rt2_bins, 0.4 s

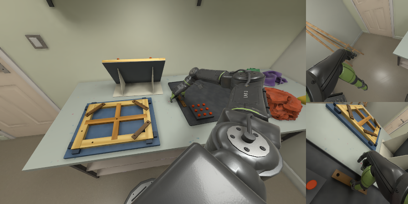R 398 -525 21, -1 -1 -100, 40 91 -1, 43, tips 13 7 119, 15 88 121, 6 43 74, -10 40 66, -21 39 60. L 296 449 422, 0 0 -100, -82 -57 0, 96, tips 15 12 123, 21 -106 124, 4 -106 125, -13 -107 122, -28 -104 102. Base. Head -38 45. Camera 83 -50 549, 55 -44 -71, -62 -78 0

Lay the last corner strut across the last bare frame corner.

0 123 106 128 128 128 128 143 128 129 128 128 128 128 128 128 128 128 128 128 128 128 128 128 128 128 128 128 128 0 128 128 128 128 128 128 128 128 128 128 128 128 128 128 128 128 128 128 128 128
